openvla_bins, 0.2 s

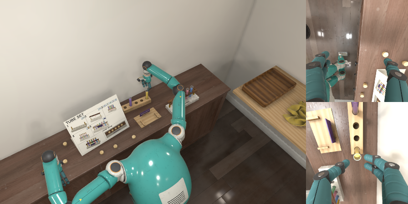R -51 -121 1907, -3 63 78, -51 -68 53, 34, tips 0 -26 145, 12 25 147, -12 25 147. L -566 444 1442, -1 63 78, -57 -64 51, 126, tips 0 75 145, 12 -74 147, -12 -74 147. Base. Camera 2382, 2 -63 -77

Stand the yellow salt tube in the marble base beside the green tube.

129 135 134 128 128 128 69 128 128 128 128 128 128 128 128 128 128 128 128 128 128 128 255 128 128 128 128 128 128 128 128 128 128 128 128
